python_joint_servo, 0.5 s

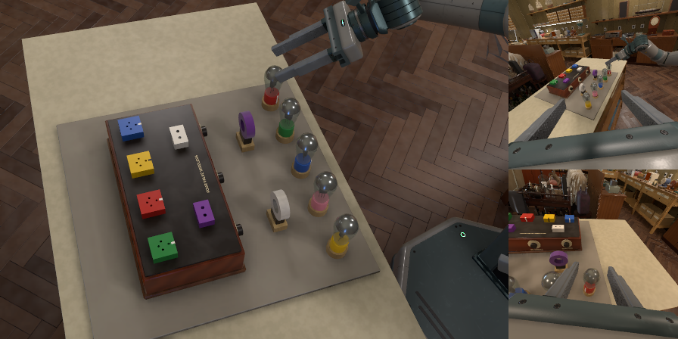R joints 0 61 17 141 -148 94 53, 520 -538 142, 73 -36 -57, -45 -89 0, 66. L joints 58 32 -24 137 -96 79 16, 485 29 303, 29 -86 -42, -95 -32 0, 128. Torso joints 659. Camera 1045 123 949, -34 -46 -82, -86 51 8
right.servo_j([-0.004, 1.062, 0.302, 2.459, -2.589, 1.649, 0.927])
right.gripper.move(0.066)
left.servo_j([1.013, 0.564, -0.411, 2.391, -1.676, 1.384, 0.273])
left.gripper.move(0.128)
torso.move(0.659)

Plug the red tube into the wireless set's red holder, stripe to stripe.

right.servo_j([-0.058, 0.994, 0.239, 2.410, -2.723, 1.571, 0.917])
